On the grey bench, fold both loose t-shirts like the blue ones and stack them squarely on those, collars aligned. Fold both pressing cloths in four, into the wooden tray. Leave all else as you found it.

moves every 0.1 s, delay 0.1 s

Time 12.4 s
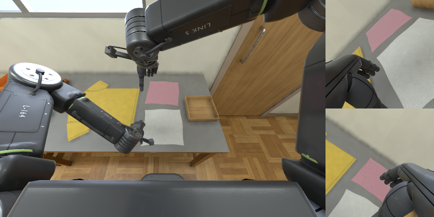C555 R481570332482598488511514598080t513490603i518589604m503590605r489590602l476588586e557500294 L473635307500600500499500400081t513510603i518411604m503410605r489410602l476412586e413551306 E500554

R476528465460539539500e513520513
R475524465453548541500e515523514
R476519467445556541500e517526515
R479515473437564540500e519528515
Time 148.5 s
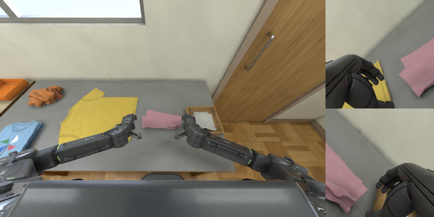C554 R532644326500597526501474597040t512513604i518566605m503566605r489566602l477567592e600605258 L458644326501597526499526403039t512487604i518435606m503435605r489435602l477433592e389594262 E500554

R494504508496500500500 L505503513495502501500
R493505510496500500500r500501500e492501513 L506503516493502500500
R493507512495500500500 L506504517492503500500
R492508513495500500500m500501500l500501500 L507505518492503500500e509497520
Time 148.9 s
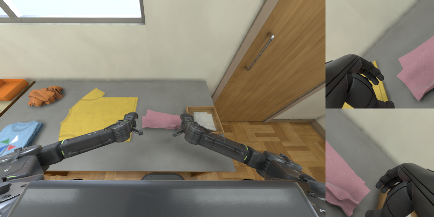C554 R530645328500598522501478598040t512513604i518566605m503566605r489566602l477568592e598606260 L459645330500598520497520402039t512487604i518435606m503435605r489435602l477433592e391594265 E500554

R492509513494500500500 L507507518491503501500
R492510512493500500500t500499500i500501500r500501500 L507509518490503501500
R492511512493500500500 L506510518489504501500
R493512511493500500500m500501500 L506511517489504501500
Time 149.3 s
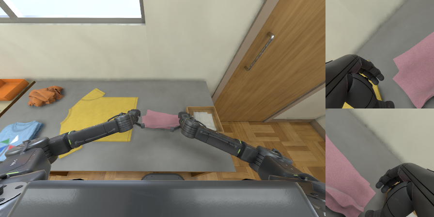C555 R527650333500599514501486599042t512512604i518566605m503567605r489567602l477569592e593607266 L462649337500600507492507401039t512487604i518435606m503435605r489435602l477433592e395594273 E500554

R494513509493500500500 L505512515489504501500
R495513507493500500500t501499500i500501500l500501500 L505513512489504501500
R497514505493500500500 L504514509489504500500
R498514503494500500500 L503514507490504500500
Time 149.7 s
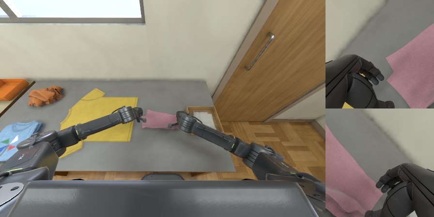C555 R525654336500600505501495600043t513512604i518567605m503568605r489567602l477570592e589608269 L463653341499600494488494401039t512487604i518435606m503435605r489435602l477433592e399594278 E500554

R499514502496500500500 L502514504492503500500
R500514500 L501513502495502500500
R500513499 L500513500497501500500
R500513499 L500513499
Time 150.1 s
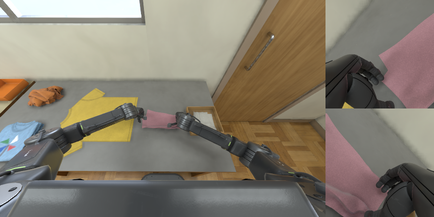C555 R525659336500600502501498600043t513511604i518567605m503568605r489567602l477570592e588608269 L464657342498599487485487402039t512487604i518435606m503435605r489435602l477433592e401594280 E500554

R500511499 L500512498
R500510499 L500511499
hold
hold
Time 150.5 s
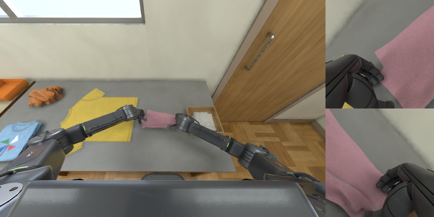C555 R525662336500600502501498600043t513512604i518567605m503567605r489567602l477570592e587609269 L464662342498599486485486402039t512487604i517435606m503435605r489435602l477433592e403596280 E500554

hold
Rt500499501 Li500499499
Rt500498501
L500501499i500498500
R501502499t500498500
hold
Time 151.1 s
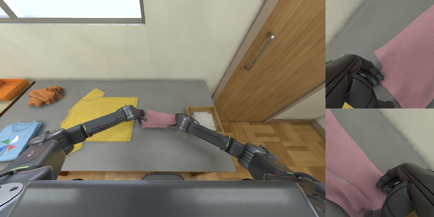C554 R525662337500600502501498600043t513512604i518568605m503568605r489567602l477570592e587609269 L464662342498599487485487402039t512487604i517435605m503435605r489435602l477433592e403596280 E500554

Rt500496500i500502500m500502500r501502500l500501500
Rt500495500 L501501501
R501502498t500494500i500502500m500502500r500503500l500502500 L501501503
Rt500493500i500502500m500502500r500503500l500502500 L502501506
Rt500493500l500502500 L503500507i501497500
R501502498t500492500i500503500m500503500r500503500l500502500 L503500507i501496500m500499500
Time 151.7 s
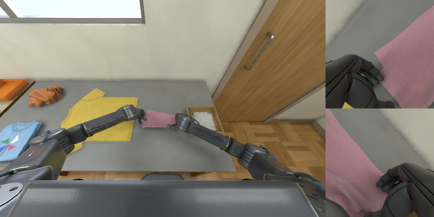C554 R525662336500600502501498600048t512509604i518570605m503570605r490570602l477572592e587609269 L464662343498599487485486402038t512487604i517436605m503435605r489435602l477433592e404596281 E500554

Rr500502500l500502500 L503500507
Rt501492500i500504501m500504500r500503500l500503499 L503500508i500496501
R501502497t501493500 L503500508
Rt501492499i500503500m500505500r500504500l500503499 L503501508
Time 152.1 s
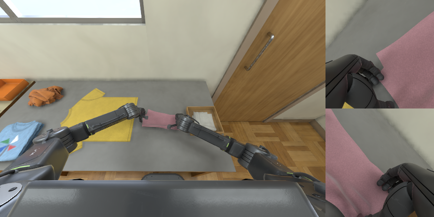C554 R525662336500600502501498600056t512504604i518573605m503572605r490573602l477575592e587609269 L465662346498599486485486402039t512487604i518435605m503435605r489435602l477433592e405596282 E500554

Rt501492499i500503500m501506500r500504500l500505498 L503501508
Rt501492499i500503500m501507500r500504500 L503501508
R500501498t501492499i500504500m501507500r500503500l500504498 L503501508i500496500
Rt501493499m500507500r500503500l500504498 L503501508
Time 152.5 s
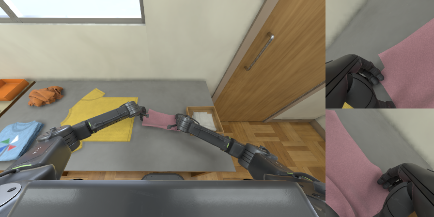C554 R525662336500600502501498600068t513498604i518578606m504578605r490578602l477578591e587609269 L466662349499599486485486402039t512487604i518435605m503434605r489435602l477433592e408596284 E500554

R500501497t501492499i499504500m500507500r500504500l499505498 L503501508i500495500
Rl499505498 L502501508
Rt500494499i500504500m500506500r500504500l499505498 L503501507
R501501498m499503499 L503501507
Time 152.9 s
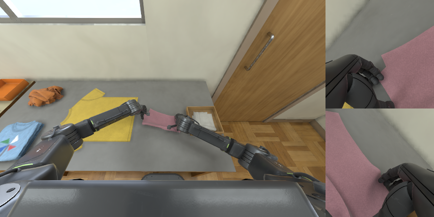C554 R525662335500600502501498600079t513491604i517582606m504585605r489582602l477581589e587610268 L467662352499599486485486402040t512487604i518434605m503434605r489435602l477433592e409596285 E500554

Ri500504500m499500500r500503500l500503499 L503501507e506497508
R501501498i500503499m500498500 L502501507
Rt499499499 L502501506
Rt499500500 L501501504
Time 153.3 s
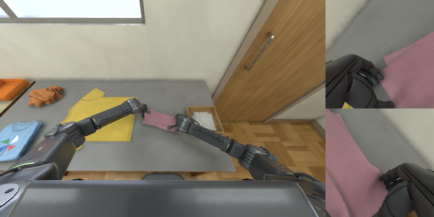C554 R525662335500600502501498600080t514489603i518585606m503587605r489586602l477584588e587610268 L468662354499599487485486402040t512487604i518435605m503434605r489435602l477433592e411595288 E500554

Rt499501500m500499500
Rt499502500
Rt499503500
Li500495501
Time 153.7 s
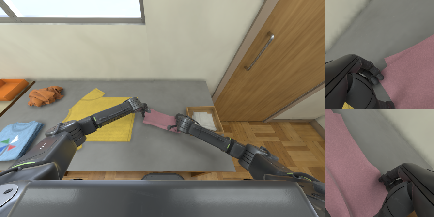C554 R525662335500600502502498600080t513489603i518584606m503586605r489586602l477584588e587610268 L468662355499599487485487402040t512487604i518435605m503434605r489435602l477433592e412595288 E500554

Rt499504501i500503498
R500498499t499505501i500504498 L500499500
R500494499t499506501 L500496500
R501489500500499500500t499506501i500504497 L500492500
R501485500t500502501i500502499e505493505 L500487499i500498500
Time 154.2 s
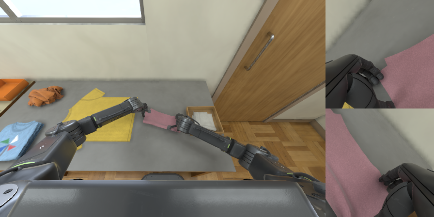C555 R525661335500600502501498600077t512496604i517586605m503586605r489586602l477584588e587609268 L468661355498599486485486402042t512487604i518430606m503434605r489435602l477433592e411595288 E500554

R500482499500496500500t500499501i500499500m500499500r500499500l500501500e508491506 L500485498500502500500i500503499
R501482498500492500500t500498500 L499484498501505500500i500504499
R502482498500488500500i500497501m500498500r500498500l500499500 L497486499501509500500
R503482499500485500500 L496485499501512500500
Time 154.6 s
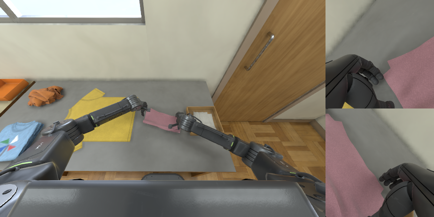C555 R525655334500600502494498600077t512495604i517585605m503585605r489585602l477584588e591606269 L468656355498599487480487403040t512487604i518434605m503434605r489435602l477433592e409593288 E500554

R504481499499483500500t500502500r500498500l500498501 L493486498501513500500
R506482498499482500500t501507501i500496500m500498500 L490486498501514499500
R507482498499482500500t500502500i500499500m500499500r500498500 L487487498502514499500
R509484497500482500500t500506501i500498500m500498500 L484487498502514499500
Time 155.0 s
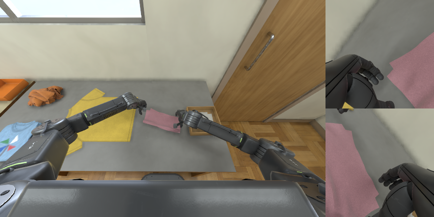C555 R527650334500600501474499597070t513499605i517581606m503583605r489583602l477582589e597601270 L465652355496599489465488407040t512487604i518434605m503434605r489435602l477433592e404589287 E500554

R509485497500483500500t500499500m500497501l500502499 L483489497502514499500
R510488497499484500500t500503500m500498500r500499500l500499501 L482490497501513499500
R510490498499485500500t500507500i500497500m500498500r500498500l500498501 L482493497501512500500
R510492498499486500500t500498500i500501500m500500499l500499501 L481495497501511500500
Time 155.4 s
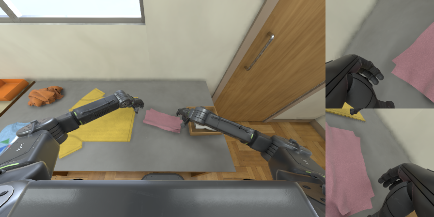C555 R530645333500600500456500590065t513502605i517580606m504580605r489581602l477582589e603595271 L459648354496600491452490413040t512487604i518434605m503434605r489435602l477433592e399585285 E500554

R510494497500487500500t500503500i500498500m500498500r500498500l500498501 L483496497501510500500
R509496497500489500500t500496499 L484497497501508499500
R507497498500492501500 L488498498501506500500
hold
